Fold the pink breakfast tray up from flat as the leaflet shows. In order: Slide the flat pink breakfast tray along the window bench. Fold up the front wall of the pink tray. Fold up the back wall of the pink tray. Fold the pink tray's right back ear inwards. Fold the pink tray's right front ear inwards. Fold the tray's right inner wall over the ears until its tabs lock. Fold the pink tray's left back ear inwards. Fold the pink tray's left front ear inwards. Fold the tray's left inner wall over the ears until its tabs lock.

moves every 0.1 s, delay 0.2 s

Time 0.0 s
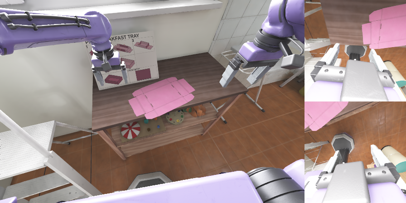C553 R578568323500600500599500515094e630548267 L461589346500600500599500515094e429514271

hold
B505500500
B518500500
B535500499
B547500499
B550500499
B544500499
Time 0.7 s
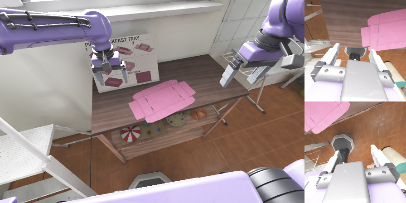C552 R578568324500600501599500515094e630548266 L461588346500600501599500515094e429514270

B530500499
hold
hold
hold
hold
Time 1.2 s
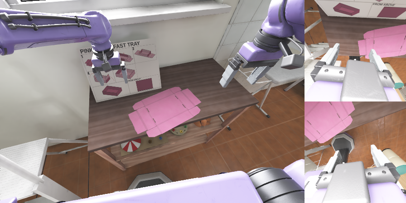C553 R578568323500600499599500515094e630547266 L461589345500600500599500515094e429514270

hold
hold
hold
hold
hold
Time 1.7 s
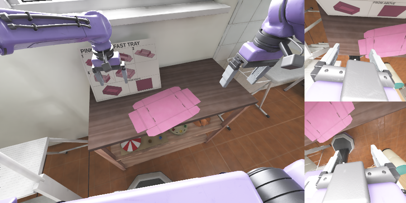C553 R578568323500600500599500515094e630547266 L461589346500600500599500515094e429514270

hold
hold
hold
hold
R496509505500498500500 L509504492500498500500
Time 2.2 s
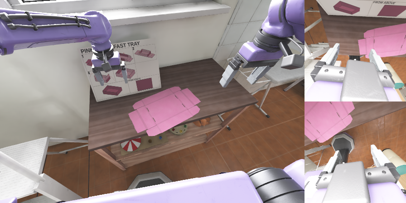C553 R578568323500600500599500515094e630548267 L461589346500600500599500515094e429514270

R492521511500496500500 L519510485500497500500
R487537519500494501500 L533519475500494499500
R484548524500493501500 L542525468500493499500
R483555526500491501500 L548529463500491499500
R483558526500491501500 L550531461500491499500
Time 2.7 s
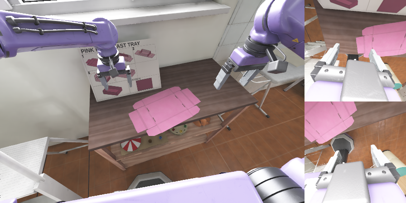C553 R575575327500600500598500519094e629549269 L468593341500600500598500519094e432513269

R484560524500490502500 L549534462500490499500
R485562522500491502500 L547537462500491498500e529498497
R486563519501490502500 L546539464501491498500e531501499
R488564517501491501500 L544542465501491498500e533504502
R490565514501490501500e495517516 L541546468500491499500e536508505
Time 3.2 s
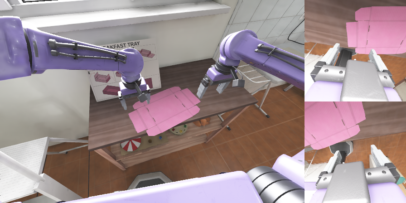C553 R569597336498600498595502530094e627552277 L486605327501600501595499530094e443509266

R492565511500491501500e495517515 L537550471500491499500e532514512
R494560508500491502500 L529551477500492499500e525518517
R496552505500493501500 L521547484500493498500e516520520
R498540503501494501500 L512538490500494498500e508519520
R499528501 L506528495e502516517
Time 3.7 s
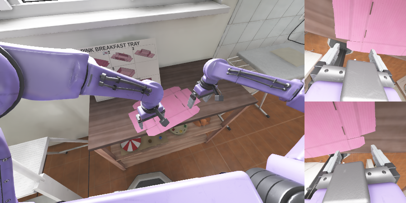C553 R564626342497600498590504544094e624558283 L504626313502600502590497543094e457513269

R500517500501498501500 L502517498e499510511
L501509499501499500500e499505506
R500504500 Le500502502
hold
hold
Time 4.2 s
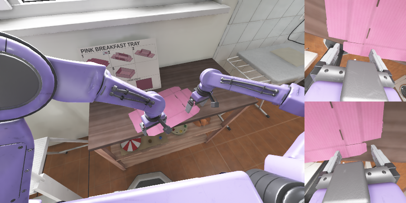C553 R564636343496600498588504548094e623561285 L506636311504600502588496547094e459519275

hold
hold
Le495502504
Le490504507
L500501500e487506510
R498505499 L500506500
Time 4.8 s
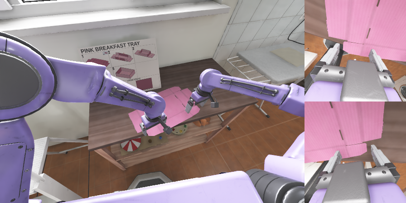C553 R564636343496600498588504548094e623561285 L506636311503600502588496548094e459519276

R497510498 L501510501
R496512497 L502512501
R496510498 L504510502
R495506497 L505506502
R494502496 L504502502
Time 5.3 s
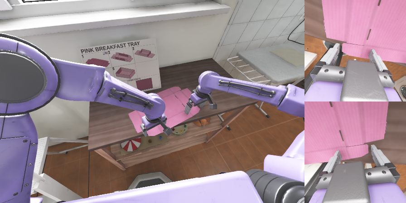C553 R563639342496600498588504548094e623562286 L507639312503600502588496548094e456522279

R492499494 L500499500500501499500
R489498490500502500500 L492498497500503499500
R481498481500505500500 L479498493500505499500
R473498472500508500500 L468498489500508500500
R467498466499510501500 L460499487500510500500
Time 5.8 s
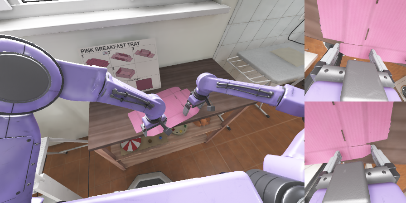C553 R560640340497600498588504547094e622561287 L506640311503600502589496546094e457523279

R464499464499511501500e494497507 L458499486500511500500
R464500463499511501500 L458499486500511499500
R465500465500510501500 L460499487500510499500
R471500471500508501500 L468499489500508499500
R479499478500506501500 L476500492500506500500
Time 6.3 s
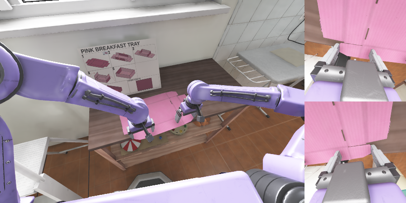C553 R548639327497600499594503534094e620560289 L490639306503600501594496533094e447518277

R491499489499504501500 L486499496
R500498497 L493498499
R504495501 L497494500
R501492499500500500466 L499492503
R490493487500502499500 L501493515
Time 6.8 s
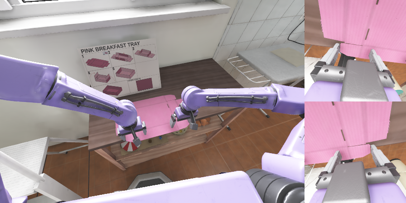C553 R542639320496600499596504527094e618558291 L482639304504600501596496527094e439516275

R478495475501505498500e487492512 L503496531500500501500
R467499462501507496500e474488523 L506499546499500502500
R461500457501508496500 L507500554499500503500
R462501457500508496500 L507500553
R468501463500507497500 L505502545500500502500
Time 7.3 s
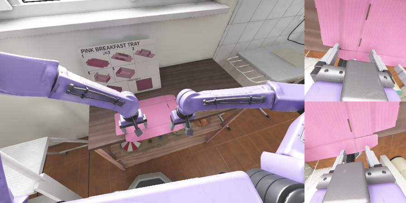C553 R535637312499600500598501521060e615555294 L483637314502600500596498527094e438519277

R480505475 L504506528
R490509487 L502512514
R497511496 L501518504e504512509
R499510501 L501520501e503512508
R498506507 L500517500
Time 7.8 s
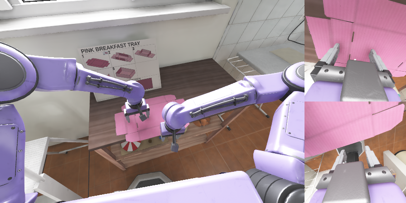C553 R525639300503600500599497514060e601550303 L485639328500600499596500527094e441527285

R497504512
R498502512e500505501
hold
hold
hold
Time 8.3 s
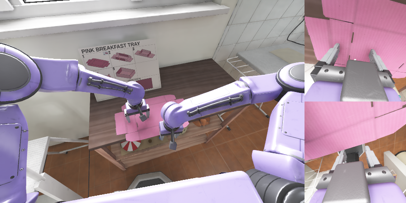C553 R524641303502600500599498514060e600551306 L485640329500600501596500527094e441528287

hold
hold
hold
R500501505
R500501506
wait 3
R499498506
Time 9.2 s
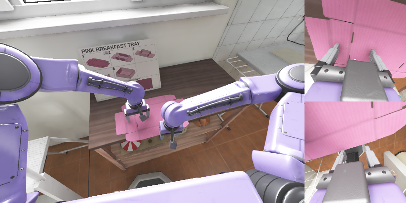C552 R524641304502600500599498515060e600552306 L485640330500600501596500527094e441529287

R498493507
R497487509
R497483511501501501500
R497482512
R497485511501501501500
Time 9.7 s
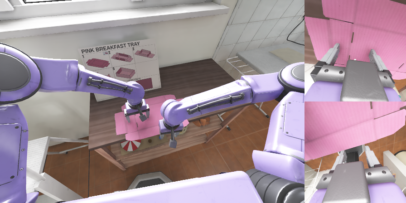C552 R524638304502600499599498515059e600551306 L485640330500600501596500527094e440529287

R500494501
R503506491e502503499
R504518487e500508502
R503525491e498513505
R499521503500500500500e496511506
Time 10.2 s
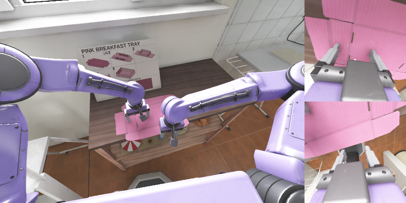C553 R524635303502600500599498514060e601548304 L485640329500600501596500527094e441528287

R497511514e494508505
R495497519
R495486519
R495478520500500501500
R494475524
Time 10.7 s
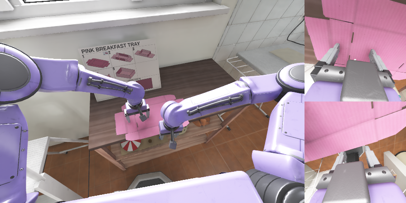C552 R524640304502600500599498515059e600552306 L485640329500600501596500527094e441529287

R493477529
R492483532500502501500e497497500
R491490535
R491497535500501501500
R491505534
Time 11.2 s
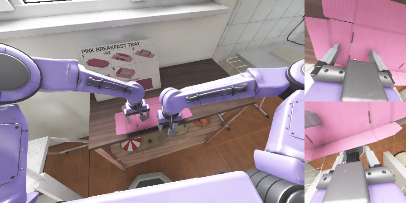C552 R522630312501600500599499515060e600548304 L485640329500600501596500527094e441528287

R492511530
R494515526
R495518520
R497519515e495511506
R498518511e496511505
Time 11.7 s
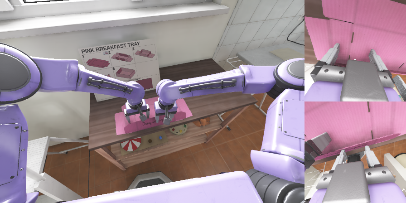C552 R519632324500600500599500515060e596549307 L485640329500600501596500527094e441528287

R499517510
hold
R500514508
R500511507
R500499506
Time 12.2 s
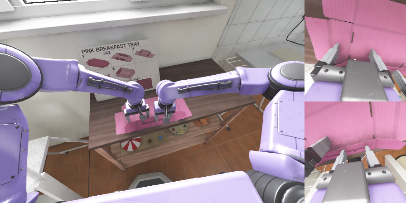C552 R518635326498600500599502516059e595552309 L484640330500600501596500527094e440529288

R500486506
R499476509500500498500e499487497
R498472514500499499500
R494480527500496499500
R489490543500493499500e482502509
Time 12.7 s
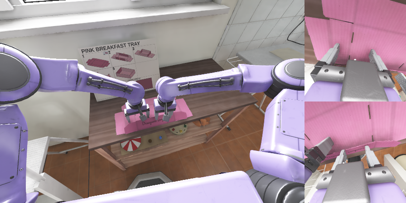C553 R518630327499600500599501516060e595550308 L485640329500600501596500527094e441528287

R484501558500490499500e473512515
R482510566499489500500e466519518
R481516570500488500500e462523518
R481520571500488500500e457526517
R481521571501489499500e452529515
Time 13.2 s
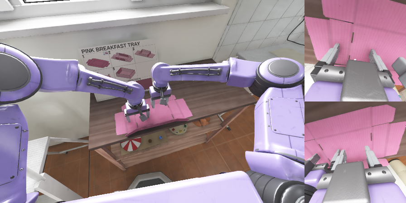C553 R513627343500600500597500525060e588552311 L485640329500600501596500527094e441528287

R481523568501491499500
R485523554
R489523538501497499500
R495521522
R498519510
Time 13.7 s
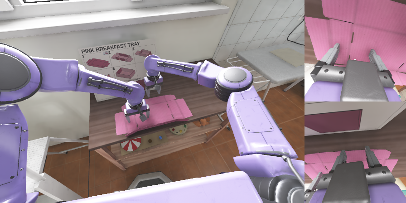C553 R505635371502600500592499539060e568563317 L485640329500600500596500527094e441528287

R502514499
R503508491
R503503492
R502503495
hold
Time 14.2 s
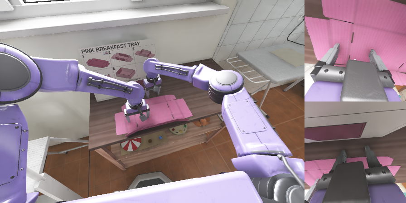C553 R505640372502600501592498539060e564566318 L485640329500600501596500527094e441528287

hold
hold
R501500499
R502496498e506498499
R502490496e508496499
R503486494498499500500
